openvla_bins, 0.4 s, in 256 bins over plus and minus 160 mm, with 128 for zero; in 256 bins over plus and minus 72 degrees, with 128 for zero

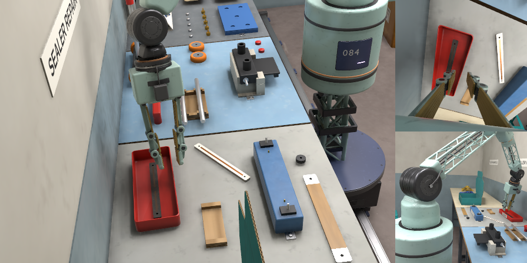R -74 66 1245, 14 93 34, 96 -21 19, 39. Camera 1684, -8 -80 -59

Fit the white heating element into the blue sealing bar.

184 108 154 127 109 115 56
